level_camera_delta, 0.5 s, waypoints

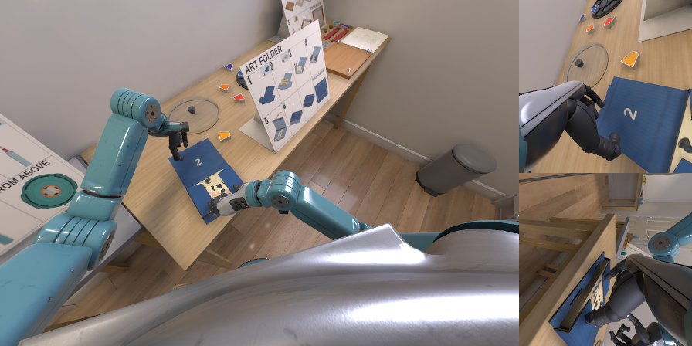R -110 495 216, -44 65 61, -80 1 -60, 51, tips 15 2 124, 15 92 125, 6 44 74. L -253 465 358, 3 96 -27, 12 -27 -95, 38, tips 15 -11 113, 15 -83 115, 6 -44 75. Base. Camera 526, 0 86 51, 100 0 0

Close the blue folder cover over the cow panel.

R501510500499500498485t509507500i505498500m500500500 L487518541500472500499t500500500i500501500m500499500 B500500500
